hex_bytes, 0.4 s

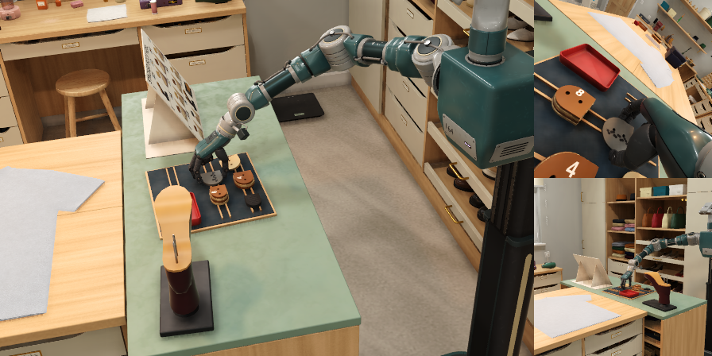R -227 1102 1668, -1 100 -2, -97 -2 -25, 55, tips 15 11 124, 24 81 125, 6 81 125, -10 43 56, -22 42 51. Base. Camera 1129, -3 56 83, 100 6 0

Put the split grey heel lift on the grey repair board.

7FA8057EE8008008005BD7FD78780680686180580285A807800800800800800800800800800
